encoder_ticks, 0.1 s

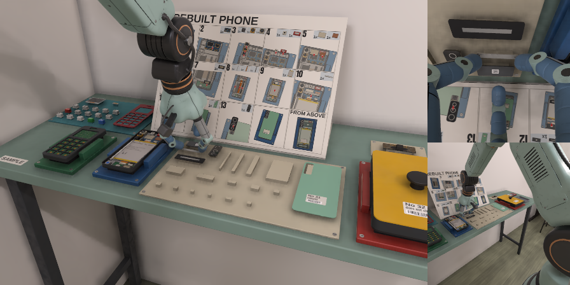R joints 1 26 99 3 27 -70, 563 -5 26, 31 2 -95, 38 91 14, 42, tips 0 -30 146, 25 14 146, -24 14 146. Torso joints 211. Camera -39 -345 397, 79 38 -48, 42 -91 -2
2060,2340,3176,2086,2356,1253,42,0,-30,146,25,14,146,-24,14,146,211

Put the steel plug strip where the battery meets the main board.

2060,2339,3176,2086,2356,1253,38,0,-29,146,23,13,146,-22,13,146,211
